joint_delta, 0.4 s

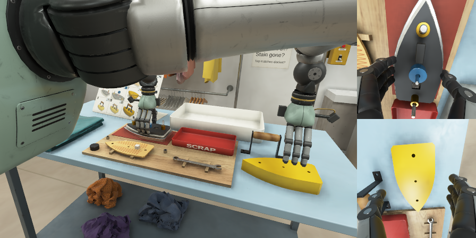R joints 115 70 -126 79 -80 11 -81, 490 -570 112, -2 0 -100, -100 2 2, 126, tips 0 -73 145, 23 71 147, 0 71 147, -23 71 147. L joints 97 -8 -123 52 -67 28 -28, 619 -22 54, -5 -1 -100, 100 -1 -5, 89, tips 0 56 145, 23 -46 147, 0 -50 147, -23 -52 147. Torso joints 708. Base. Camera -168 -405 417, 89 28 -35, 31 -95 3

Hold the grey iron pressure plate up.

R502503500503499498501500t500500500i500501500m500500500r500500500 L514505508511490504501485t500462496i500521498m500521499r500520499 B500500500
